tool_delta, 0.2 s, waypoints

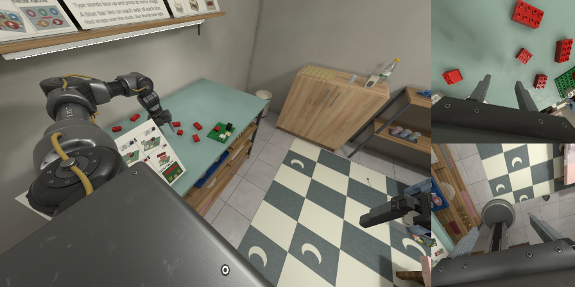R 329 287 35, 0 100 0, 77 0 -64, 110. L -265 558 602, 19 98 2, 96 -19 22, 52. Base. Head 40 47. Camera 639, 1 74 67, 100 -1 0

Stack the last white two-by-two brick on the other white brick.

R500500500 L468440487502494475500 B500500500
